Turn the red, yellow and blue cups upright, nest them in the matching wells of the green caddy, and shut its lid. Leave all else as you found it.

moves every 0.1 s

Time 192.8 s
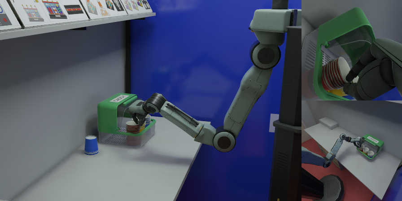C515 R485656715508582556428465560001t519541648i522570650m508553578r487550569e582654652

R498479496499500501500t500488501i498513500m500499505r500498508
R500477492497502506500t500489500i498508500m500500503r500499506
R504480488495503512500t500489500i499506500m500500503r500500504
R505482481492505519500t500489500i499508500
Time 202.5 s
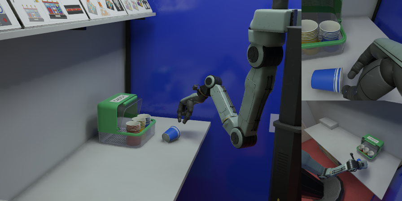C515 R543661739470591472446508584008t520537648i521574649m508553589r487549579e608658668

R509522512485507516500i499503501m500500501r500500501
R505522507487506513500
R501520502489505510500
R499515499492504508500
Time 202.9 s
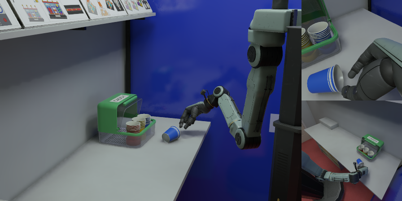C515 R545670743447572456451517586010t520536649i521576650m508553590r487549580e612659666

R498510498494503506500
R498506497497502504500
R499502499499501501500
hold
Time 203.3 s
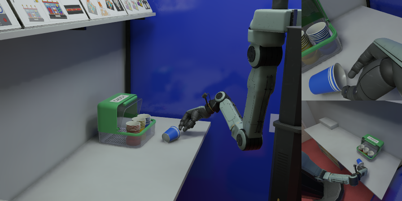C515 R544673742441566454453518586010t520536649i521576650m508553590r487549580e613659663

R499500500
hold
R497502495t500504500i501496500
R491505489t500506500i501494500
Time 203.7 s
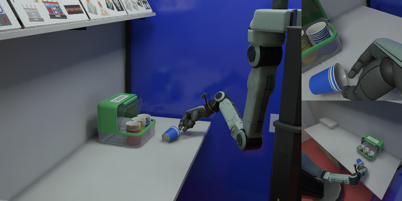C515 R544673742441566454453519586010t520536649i521576650m508553590r487549580e613659663

R488507485t500506500i501494500
R489507486t500505500i501494500
R492505490t500505500i501494500
R496502495t500505500i501494500
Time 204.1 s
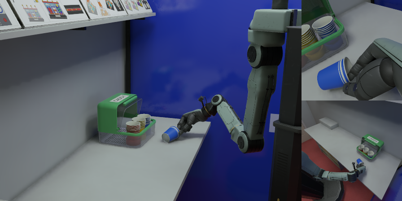C515 R539676736441566454453519586000t520543649i522569651m508553590r487549580e613660658

R498501497t499505500i500494500
Rt500505500
Rt500503499i500496499m500500499r500500499
Rt501506497i501493497m500500497r500500497
